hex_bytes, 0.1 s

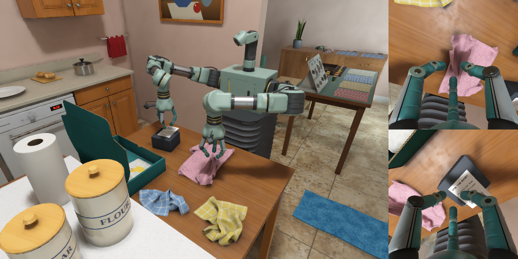R -154 561 1039, 0 100 -1, 22 1 97, 32, tips 0 -24 147, 21 12 147, -21 12 146. L 73 571 793, 0 100 0, -96 0 -29, 32, tips 0 24 147, 21 -12 147, -21 -12 147. Base. Camera 710, -1 50 87, 100 1 0

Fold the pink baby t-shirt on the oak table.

800800800800800800C5D80080080080080080080080080080285785380180083BC63800800800800800800800800800800800800
